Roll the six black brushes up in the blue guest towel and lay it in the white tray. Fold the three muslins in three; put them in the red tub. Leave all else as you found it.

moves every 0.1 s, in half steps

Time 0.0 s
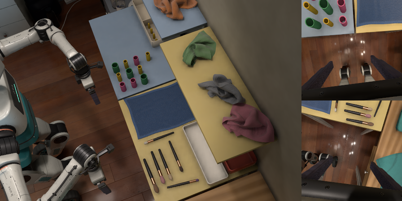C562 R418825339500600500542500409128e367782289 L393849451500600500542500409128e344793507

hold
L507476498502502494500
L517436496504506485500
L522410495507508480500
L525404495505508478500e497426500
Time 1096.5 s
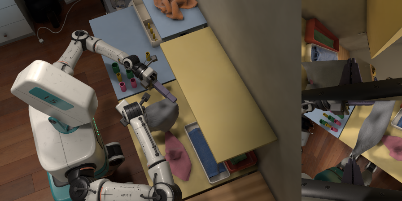C562 R444815396480593532565537434002e484759305 L494817417571516431508401485002e383811503

hold
hold
hold
hold
hold
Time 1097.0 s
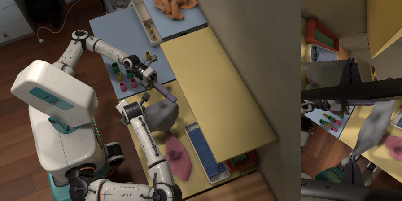C562 R445815396480593532565537434002e484759305 L494817417571516431508401485002e383811503

hold
hold
hold
hold
hold
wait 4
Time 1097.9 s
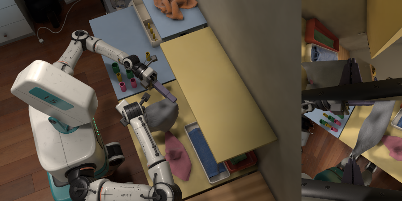C562 R445815396480593532565537434002e484759305 L494817417571516431508401485002e383811503

Re510522503
Re520548514
Re521560518 L501500498
Re519562521
Re516562524
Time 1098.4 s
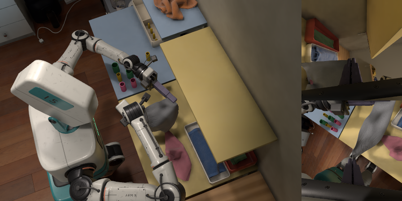C562 R445815396480593532565537434002e488771308 L495817417571516431508401485002e383810503

Re514564527
Re509562529
R501500498e504540520 L500500497
R501500496e502518504 L501500496
R502500488 L502500491
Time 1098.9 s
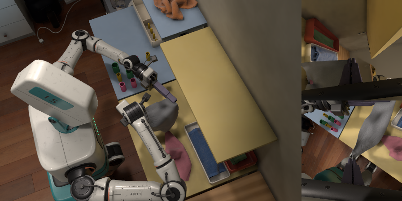C562 R445815396480593532565537434002e490783314 L495817416571516431508401485002e383810503

R506502484502500501500 L503500487
R507502480 L506500481
R506502474500500503500 L507502477500502500500e523488498
R509504471499502504500 L506502474503502500500e525488498
R510506469499502504500 L506504474e524492497
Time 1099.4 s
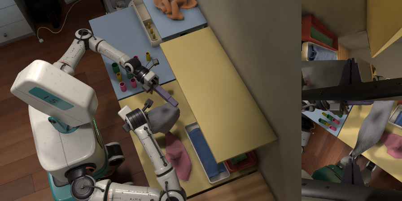C562 R447815390478592533564539434002e490786306 L496817411570517431508402484002e388808502

R508508472499502504500 L505506475503502503500
R504510480500502503500 L504508483503502503500
R502516491500504503500 L502518491506502502500
R500522500499506502500 L500526497507502504500
R498530506499508502500 L498536506509502505500
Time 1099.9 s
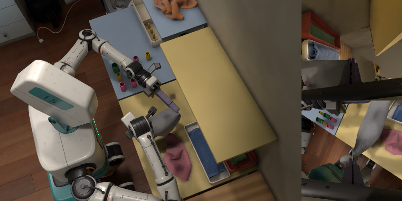C562 R448819385477591533561540432002e489789300 L497821407569522431511403480002e392808501

R495536512499508502500 L497544510513502506500
R493536518499508502500e501524517 L494542516513502506500
R491530523499508502500e504528527 L495532522512502505500
R487526534499508502500e504518538 L491526532512502505500
R484524544497506500500 L488520539512500505500
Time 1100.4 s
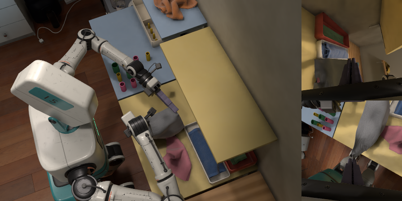C562 R446828391478592533555540427002e489795305 L495831412566533432515406469002e390808502

R482524553497506500500 L484518550509500505500
R481522560498506499500 L480518554509502505500
R481522563498506499500 L481518557510502503500
R478524563497506500500 L482520558512502505500
R481528557497506500500 L483524554512502508500
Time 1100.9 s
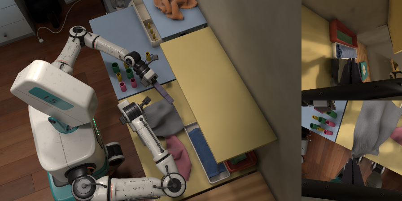C562 R441834405480593532552538423002e490796324 L491835426564541435518410461002e380805504

R484532552497506500500 L484526550512502508500
R485536548497506500500 L487532546515506507500
R485538545496504502500 L488536545516510509500
R487540544496504502500 L488540542518512513500
R488542542496504502500 L489540541518512513500
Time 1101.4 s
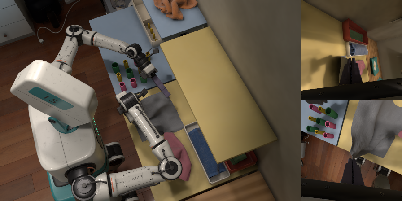C562 R436845420480594528548534419002e486799338 L486845440555556438523418447002e378804505

R488542539494504500500 L489542538520512514500e518492500
R486542538496504499500 L489542538518512516500e521490500
R489540538496506499500 L490540539518510516500
R490540536 L490538536520510517500
R490540533498506499500 L491538535520508517500
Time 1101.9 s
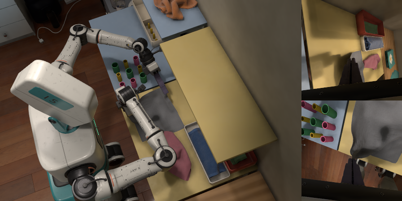C562 R432856431481595524544530416002e481804349 L483856450540573444526432431002e383803505

R490538531497506497500 L491536532519508518500
R490534531497506497500 L491536532517508520500
R491534529498504499500 L493534530517510520500
R491532526498504499500 L492532528516510521500
R492530525498506499500 L492530525517508523500
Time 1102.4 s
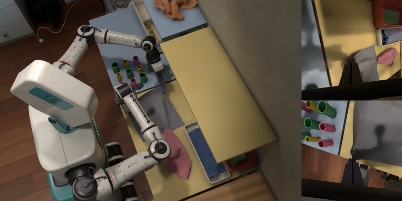C562 R430866439484596522541527413002e476807357 L481865459520586453531449419002e393802502

R493528523498506499500 L495528522516508521500
R493526520498504499500e485502521 L495526522514508520500
R496524517498504499500 L496524520513506519500
R494522516498504499500 L496522517513504519500
R494520513 L497520513510504516500
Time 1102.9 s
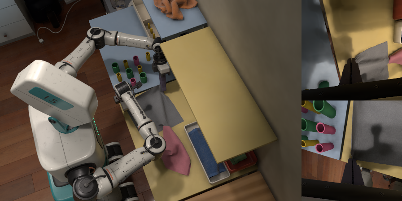C562 R428873444486597521538525411002e471809363 L480872464500593464534466412002e405802497

R497516513498502499500 L495518512508504515500
R498512509497504500500 L498514512508502512500
R498510506 L499510507506502508500
R499508504 L499506504505502507500
R497506503 L499504504
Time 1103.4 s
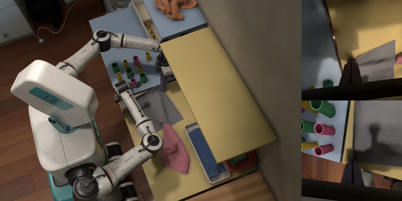C562 R427876447486597520536524410002e469810365 L479876466490595470534475410002e412802494

L500504503502500501500
hold
hold
R502500501498500499510 L500500500500500500510
R502500501498500499508 L500500500500500500509
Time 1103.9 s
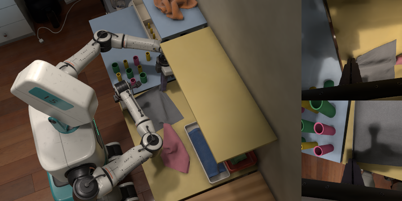C562 R427877447487597520536523410002e468810366 L479876467489595470534476409002e412802493

R500500500498500499500
L500500500500500500513
L499500502
R500500500500500500506 L499500502498500499509
L500498500
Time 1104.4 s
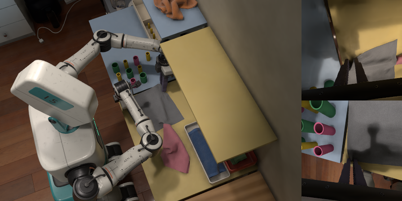C562 R427877447487597519536523410009e468810366 L479876467490595470534475410020e412802494

R499500502500500500512 L500498500500498497505
L499496502498498496500
hold
Re504486501 L500498503498500499500
Re508466506
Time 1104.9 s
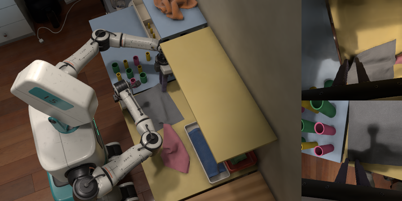C562 R427877447487597519536523410021e468809366 L479875467492595469535473410024e410802495

R500500500499500502503e506462508
Re502484504 L499498502500500497503
R500498500500500500500 L499496502500500494504
R500490503503500500500 L499492504499498489500
R499480504506498502503 L499484507500494482505
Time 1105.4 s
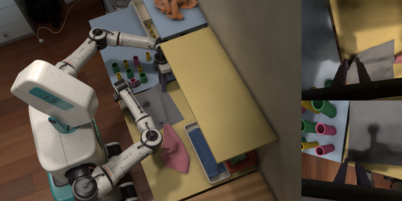C562 R427875447487597520536524410027e469804367 L479874468499595468534471411029e407802497

R499476504507496504500 L499480504500494479500
R500478503506496502500 L499480504501494480500
R500480503504496501500 L499484504501494483500
R500482503503496503500 L499484504501494483500
R505480497502492501500 L498480506500490482500
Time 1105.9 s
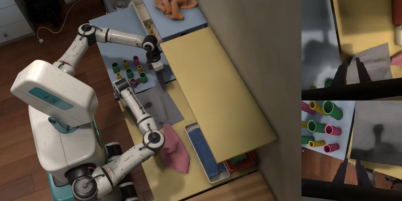C562 R427869448483596524539529413027e472803365 L478869469518594470534466412029e394800502

R513474490501486498504 L495474506498486480503
R521476484503482497500 L493478505498484487500
R527482478504480495500 L493488502497486495500
R529484475502480494500 L497494500496486499500
R529484472502480494503 L496494502494484500500
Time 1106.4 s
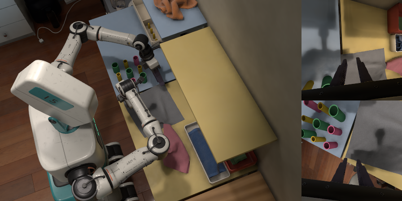C562 R433864443483596523555529422034e476800360 L477865470530591471543461419032e384799505

R532486472502478494500 L495492503494482500500
R537488469501476493500 L494494500494478500500
R538486467501476493500 L494494500494476500500
R540486466504476493500 L495494503494474500504
R540488468504474493500 L496494502493474502500
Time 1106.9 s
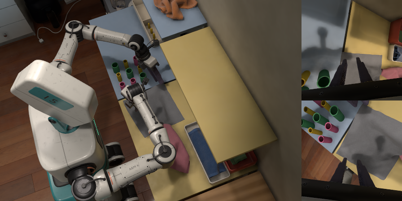C562 R443860435484596523571527435034e482797350 L476863471535590473558457431032e379798506

R539490470502474491500 L496496502493474502500
R540492471502474491500 L496496502494472500500
R540492471503474490500 L494496500494472500500
R539494476503476490500 L497498500493474502500
R534496482504478493500 L497498500493476502500
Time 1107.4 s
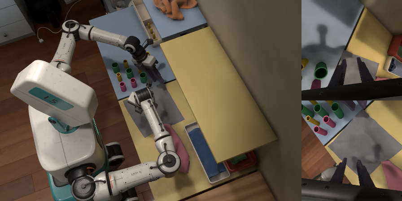C562 R454858427487597522588521458034e486795341 L474862471540589478575454452036e375797506

R532498488504478493500 L497500500493476502500e490490502
R532498488503478490500 L497500500494478500500
R530500489503478490500 L500498500493478499500
R531502492505480491500 L497500500493480502500
R529502493505482491500 L498500499493482502500
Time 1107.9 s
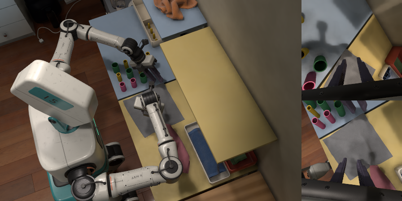C562 R463858424491597524596515477034e488795335 L474862471544588481583453472036e373796507

R529502493505482488500 L498500499493482502500
R528502495505480488500 L500500500493480502500
R529502496506480490500 L500500500492482501500
R529504496506482490500 L500502497492482501500
R527504496506482490500 L497502497493482502500
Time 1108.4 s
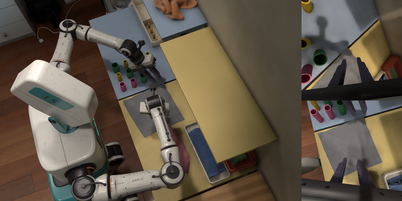C562 R470858423495596528600507494034e489795330 L474862471546587482587452489036e372796507

R527506499506482490500e503496484 L498502499492484504500
R527506499505482488500 L498502499492484504500
R530504499505484488500 L498504499492484504500
R527504499506484490500 L498504499493484502500
R526508501506484490500 L500502497492486501500
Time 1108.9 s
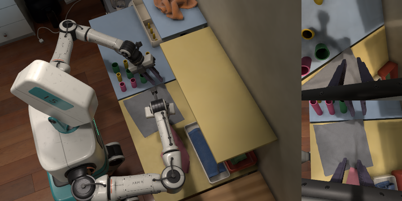C562 R478860422500594533599495512034e490794326 L473863470546587483589454508036e372796507

R524508502508484488500 L500502497490486502500
R524506502508484488500 L500502497492486504500
R524506502506484490500 L500504497492486504500
R531510503509480487500 L501506496490484502500
R539514507510476482500 L501506496487480502500
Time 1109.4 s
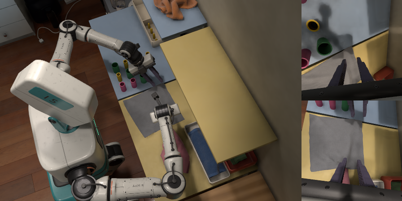C562 R486862423505591541594482529034e490796322 L473864469547587482587458525036e371797507

R538516508511474481500 L500506494486478504500
R538514511513476482500 L501506496486478504500
R535514511511478483500 L502506494486482504500
R531516510510480485500 L502506494487484502500
R518510507506486490500 L501506498493490502500
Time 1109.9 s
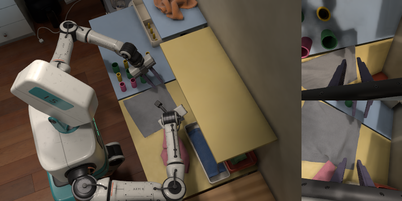C562 R495866426509586551582465545034e489800317 L474865468547586480582465545036e371798506

L500502500497496500500
R502500501
hold
hold
R500502500499502504500 L502502501500500503500
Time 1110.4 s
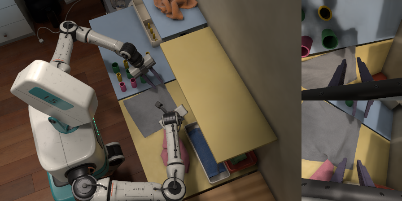C562 R495867426509585551581464546034e489801317 L474866468547586479582466546036e371798506

R502504501498502506500 L503504503498502506500
R506508500494502510500 L507508504494504510500
R510510498491504516500 L513512506493504515500
R513514498489506522500 L515514507492504519500
R513518498488506524500e498500530 L515516507490506521500
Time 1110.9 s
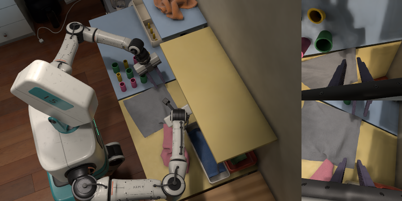C562 R498869426498589545587480544034e489801321 L476868470535590472587480544036e379800506

R513520498489506522500 L515520507489506519500
R513520498490506521500 L515522507492506519500
R507520498493504518500 L510522506494504516500
R506520500494502513500 L506520502495500512500
R503518500495500509500 L502518501495500509500
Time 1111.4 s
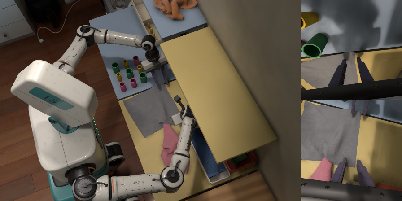C562 R500875426484591538591498542034e488804329 L479874471520591464591497542036e391803503

R501518498496500505500 L502518501498500506500
R501514498497500503500 L502516501499500504500
R501512498 L502512501
R501510498 L500508500
R501512498500500500500 L500506500
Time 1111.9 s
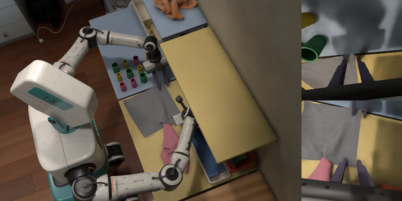C562 R500877426482591537591501542034e487805331 L479877471517591463591499542036e394805502

hold
hold
R500512500498500499497 L500506500499500502496
hold
R501512498498500499496
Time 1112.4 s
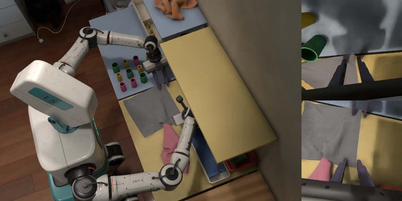C562 R500877426481591536591502542031e487805331 L479877471517591463591500542036e394805501

hold
hold
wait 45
R503512500500500497495 L502504501501500498494
hold
hold
